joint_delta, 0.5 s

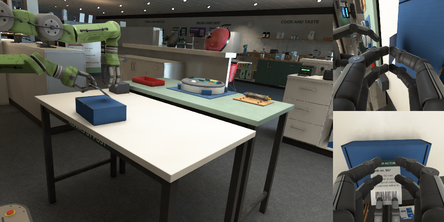R joints -11 26 45 27 137 124 -122, 618 -95 169, -3 0 -100, -1 -100 0, 22, tips 19 -19 146, 18 20 147, -18 19 147, -18 -19 147. L joints -52 -17 36 75 -39 -66 84, 526 -89 164, 91 -4 -41, -41 2 -91, 0, tips 18 7 146, 18 -5 147, -18 -5 146, -18 7 146. Torso joints 797. Base. Camera 87 -1178 389, 62 73 -28, 78 -63 7

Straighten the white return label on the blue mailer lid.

R494449521540506484518499t500500500i500500500m500500501r500499500 L505519477470490521517500t500491496i500514493m500511494r500488495 B500500500
